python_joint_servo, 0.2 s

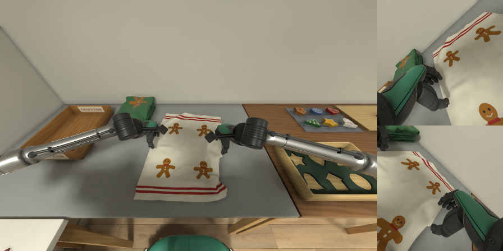R joints 67 58 -75 129 35 -73 68, 465 -132 62, 4 1 -100, 99 10 4, 55, tips 15 12 124, 21 82 125, 4 82 125, -13 83 122, -28 84 110. L joints 67 56 -75 118 36 -67 63, 508 152 40, 2 -2 -100, -100 8 -2, 52, tips 15 -13 125, 21 -81 125, 4 -81 126, -13 -81 122, -28 -83 109. Torso joints 228. Base. Head 0 36. Camera 150 0 482, 71 0 -70, 0 -100 0
right.servo_j([1.172, 1.017, -1.308, 2.245, 0.606, -1.274, 1.178])
right.gripper.move(0.055)
right.move_thumb(0.015, 0.012, 0.124)
right.move_index(0.021, 0.082, 0.125)
right.move_middle(0.004, 0.082, 0.125)
right.move_ring(-0.013, 0.083, 0.122)
right.move_little(-0.028, 0.084, 0.110)
left.servo_j([1.169, 0.986, -1.311, 2.067, 0.635, -1.169, 1.105])
left.gripper.move(0.052)
left.move_thumb(0.015, -0.013, 0.125)
left.move_index(0.021, -0.081, 0.125)
left.move_middle(0.004, -0.081, 0.126)
left.move_ring(-0.013, -0.081, 0.122)
left.move_little(-0.028, -0.083, 0.109)
torso.move(0.228)
base.move(0.000, 0.000, 0.000)
head.move(-0.001, 0.630)

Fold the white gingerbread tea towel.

right.servo_j([1.150, 0.948, -1.319, 2.186, 0.536, -1.350, 1.275])
right.move_little(-0.028, 0.084, 0.109)
left.servo_j([1.163, 0.986, -1.313, 2.067, 0.629, -1.165, 1.108])
left.gripper.move(0.054)
left.move_thumb(0.015, -0.012, 0.125)
left.move_index(0.021, -0.082, 0.125)
left.move_ring(-0.013, -0.082, 0.122)
left.move_little(-0.028, -0.084, 0.109)
